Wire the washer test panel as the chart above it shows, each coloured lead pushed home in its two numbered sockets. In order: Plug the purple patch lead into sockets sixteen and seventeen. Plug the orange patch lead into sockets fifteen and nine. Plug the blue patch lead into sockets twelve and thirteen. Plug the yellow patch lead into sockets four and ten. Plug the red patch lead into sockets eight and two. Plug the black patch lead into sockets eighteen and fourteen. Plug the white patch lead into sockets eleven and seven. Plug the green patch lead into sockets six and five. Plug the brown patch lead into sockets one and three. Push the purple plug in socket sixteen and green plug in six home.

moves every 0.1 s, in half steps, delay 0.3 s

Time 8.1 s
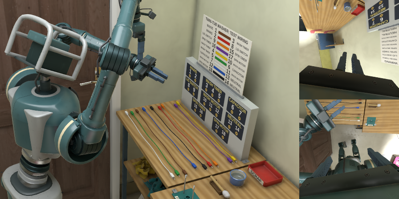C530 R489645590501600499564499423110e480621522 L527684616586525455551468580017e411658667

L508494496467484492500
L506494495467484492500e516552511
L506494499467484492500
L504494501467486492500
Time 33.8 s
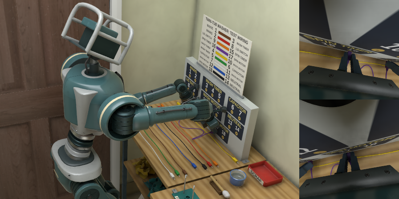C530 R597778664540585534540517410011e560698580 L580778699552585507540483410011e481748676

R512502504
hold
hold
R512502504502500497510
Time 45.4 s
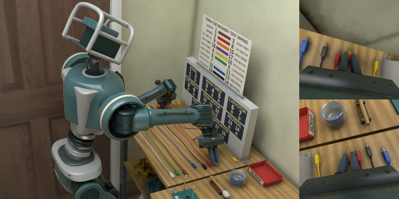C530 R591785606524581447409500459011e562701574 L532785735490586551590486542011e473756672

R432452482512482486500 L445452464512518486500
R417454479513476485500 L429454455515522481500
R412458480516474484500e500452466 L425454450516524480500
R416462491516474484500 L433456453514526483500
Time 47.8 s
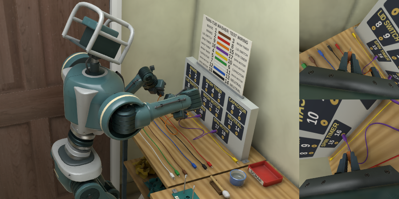C530 R561771691545568558514559421011e552695595 L529754711542578547588479456011e454765674

R504508522503492499500 L550502508504536512500
R502508521504492498500 L550502508502536511500
R501508523504492498500 L551502506502536511500
R503508524503492499500 L551502506504536512500
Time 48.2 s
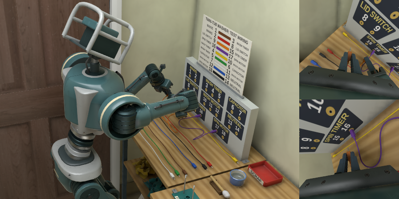C530 R561772699539565565522562424011e549699599 L540754713545580538575488435011e459761680

R505510525503492499500 L550502508504536512500
R507510525503492499500 L551502511503532509500
R517508524503494499500 L551504514503526507500
R528508522503496499500e486524513 L549506514501516506500
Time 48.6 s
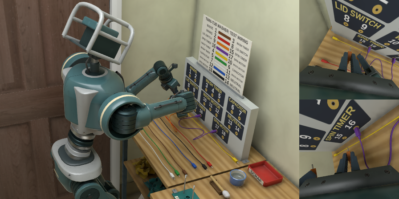C530 R562774704536563569528563428011e547702601 L551754714547584528556496417011e466754686

R529508518e487524508 L540506513501508503500
R524504512e490516508 L528504509
R511500505
L502500501
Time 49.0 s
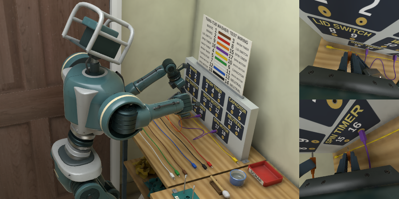C530 R566777709533562571531564430011e544706604 L562755717546586521541500409011e473747690

hold
hold
hold
hold
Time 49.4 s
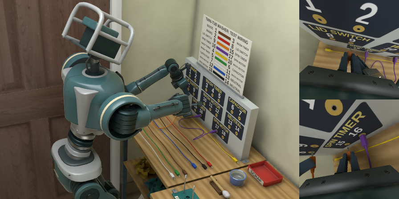C530 R569777710533562571531564430011e543708605 L564756718546586521541500409011e475745690

R507502505 L507502505
R513504509e489512505 L513506509
R515506513e484518509 L518506510
R520504514e481520514 L522504510
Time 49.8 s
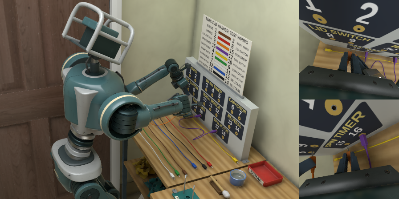C530 R569777710533562571531564430011e543708605 L565756718546586521541500409011e475745690

R524502512e481520514 L524502512
R526500511 L524500512
R528500512 L525500513
R529500511 L525500513
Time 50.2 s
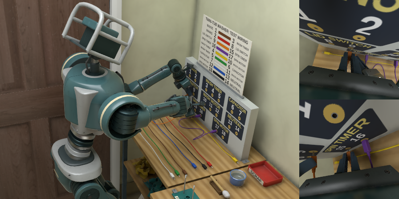C530 R572777713533562571531564430011e540711607 L569757720546586521541500409011e478743690

R523500509 L520500509
hold
R520500506 L516500509
R514500505 L511500505
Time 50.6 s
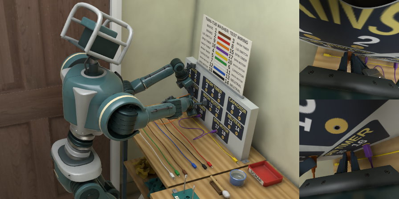C530 R574777714531563571531564429011e536715609 L571757721545587520541500409011e481739690

R509500501 L505500503
R503500499e509496494 L499500502
L497500501502500497500
hold
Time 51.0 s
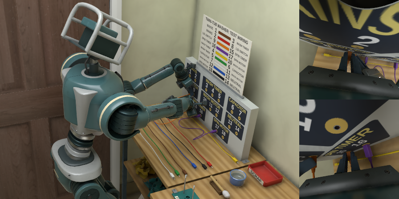C530 R574777714532563571531564430011e536714609 L571757721545587520541500409011e481739690

hold
R504500501500502500510 L500500500500500500510
R504500501500502500506 L500500500500500500509
R503500499
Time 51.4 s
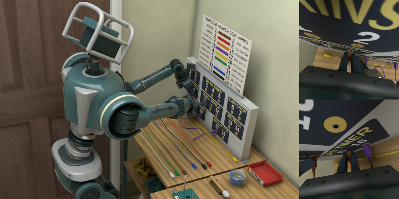C530 R574778714532562571531564430011e538714608 L571757721546586521541500409011e480741690

hold
R499500497 L498498499
R491496492 L491494496
R483492483e533488474 L480488491
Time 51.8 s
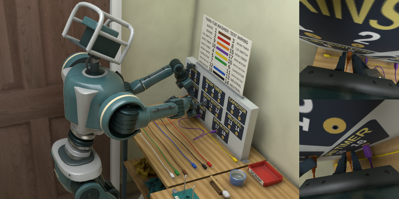C530 R575778714533562571531564430017e538714608 L571757721547586521541500409020e479741690

R473484465497504501500e548480455 L465478483500498500500
R469474450496508502500 L455474481
R477468435494516505500 L454480483498494499500
R488470426489524509500 L459492486498492499500
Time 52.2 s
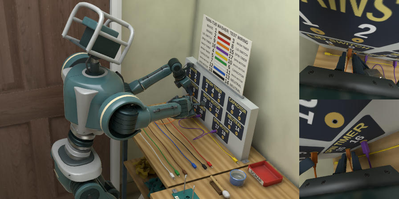C530 R572777711533562571530564429017e541712605 L568755720546586521541500409020e478742690

R496474422486528510500 L465498488498490499500
R500476420485530511500 L465498490498490499500
R501478418485532511500 L465502495498486499500
R501482418483532510500 L463506497499482497500
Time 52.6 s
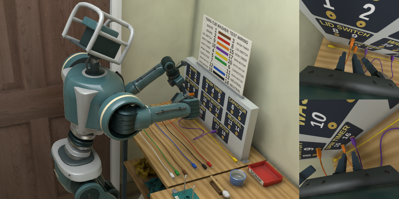C530 R568770696540568562517561423017e552705594 L558751716546586523545500411020e473747690

R500492422485530511500 L462508503498476496500
R502498423485528511500 L460512509498470496500
R502500423485528511500 L458516512497466493500
R499502424486528510500 L456516514497466493500
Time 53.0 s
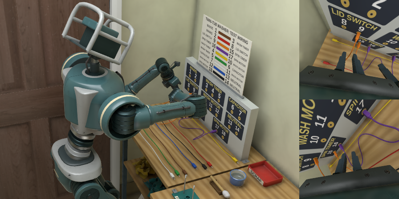C530 R568765679547577544494553415017e557698586 L550752715545585528555498417020e468752688

R498502426486528510500 L456516514497464493500
R500502427486528510500 L456516514497464493500
R500502427486528510500 L455516515496464495500
R498500426486526510500e507486476 L455516515496464495500
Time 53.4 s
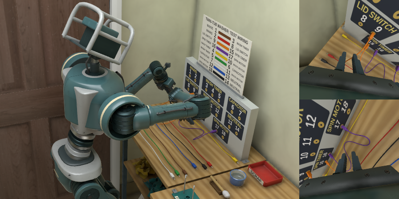C530 R568765662548584526472543414017e560695580 L541755718541584537574493433020e462757685

R498500426486526510500 L455516512497464493500
R500500427487526508500 L456516511497464493500
R498500426487528508500 L455516512497464493500
R498500426486528510500 L454518514497464493500
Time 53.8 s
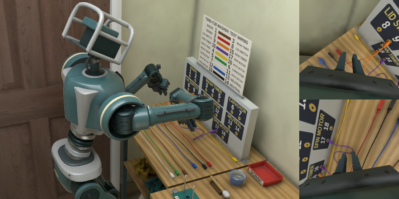C530 R568765646545589508452532418017e562692574 L531759721534583545589487456020e458761681

R498500426488528511500 L455516512496464495500e480510486
R497500427489528509500 L455516512496464495500e482510487
R497504427487526508500 L457518509497464493500
R496510424486528510500 L457522502497464493500
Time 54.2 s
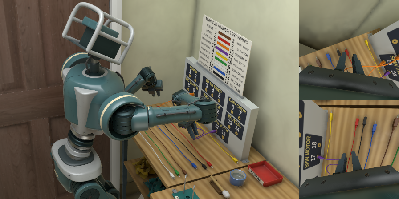C530 R568765630539592491434521428017e563691567 L521763724525583551597482483020e453765677

R496518424485530511500 L460526494497464493500
R495526426486528510500 L464530492497464493500
R495534441487524508500 L472536491498472496500
R496540453491518506500 L477540491498478499500
